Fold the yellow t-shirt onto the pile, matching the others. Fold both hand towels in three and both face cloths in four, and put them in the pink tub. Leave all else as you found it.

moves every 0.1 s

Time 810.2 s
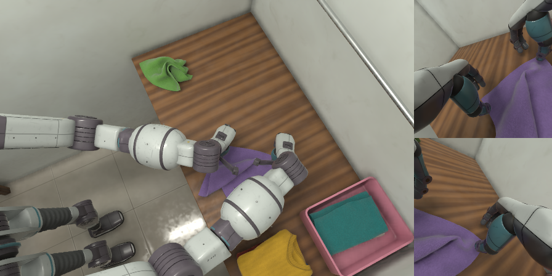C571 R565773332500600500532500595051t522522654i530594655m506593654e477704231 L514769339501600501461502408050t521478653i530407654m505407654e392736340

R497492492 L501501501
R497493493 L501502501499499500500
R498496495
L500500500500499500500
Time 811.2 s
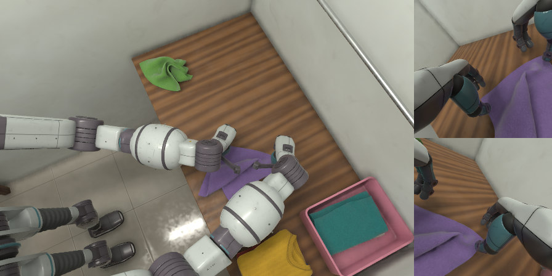C571 R564770328500600500532500595051t522522654i530594655m506593654e477705227 L515770340500600500463500407050t521478653i530407654m505407654e393735339

hold
hold
hold
R496505498501502501500 L499504497500499499500
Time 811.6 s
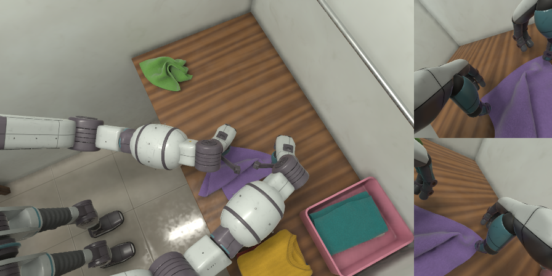C571 R564769328500600500532500595051t522522654i530594655m506593654e477705227 L515770340501600500463500407050t521478653i530407654m505407654e393735339

R493509495502503502500 L499509493500497498500
R491512493502503502500 L499512491500496498500
R492510493502503501500 L500510491500496497500
R491511494502503502500 L499511491500496497500
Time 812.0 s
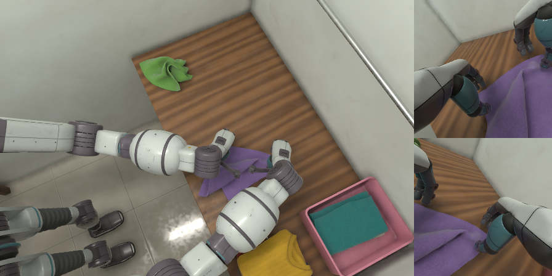C571 R561773326498600502536498593051t522522654i530594655m506593654e475709222 L515773337504600500468501405050t521478653i530407654m505407654e392737335

R491512495502503502500 L498513492500496498500
R495509497 L499510495
R499508498 L500507499
R500507500 L500507500
